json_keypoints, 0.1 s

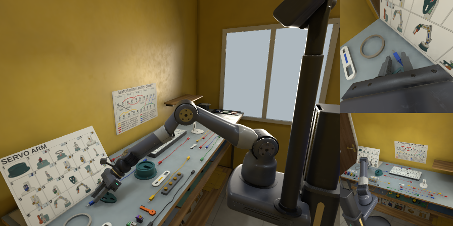R 664 430 27, 35 71 -61, 89 -45 -1, 30. Base. Camera 10 879 606, 49 -83 -27, -87 -50 -3
{"arm": {"points": [622.3, 345.3, 100.9, 642.0, 441.5, 27.5, 686.4, 419.2, 27.1]}, "base": [0.0, 0.0, 0.000]}

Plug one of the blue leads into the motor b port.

{"arm": {"points": [629.5, 348.6, 92.4, 645.2, 445.6, 19.1, 690.5, 425.2, 18.7]}}
